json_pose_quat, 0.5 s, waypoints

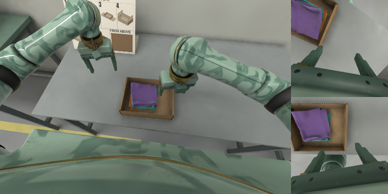R 369 -68 967, 7 0 -100, 24 -97 1, 83. L 440 227 978, -10 -1 -99, -26 96 2, 88. Base. Head 7 63. Camera 113 8 1399, 45 5 -89, 12 -99 0
{"right": {"position": [0.369, -0.068, 0.967], "rotation": [0.003, 0.992, 0.120, 0.034], "gripper": 0.083}, "left": {"position": [0.440, 0.227, 0.978], "rotation": [0.052, 0.133, -0.990, -0.003], "gripper": 0.088}, "base": [0.000, 0.000, 0.000], "head": [0.120, 1.099]}

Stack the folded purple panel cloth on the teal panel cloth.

{"right": {"position": [0.371, -0.157, 0.982], "rotation": [0.002, 0.983, 0.184, 0.014], "gripper": 0.097}, "left": {"position": [0.425, 0.269, 0.989], "rotation": [0.024, 0.203, -0.979, 0.001], "gripper": 0.101}}
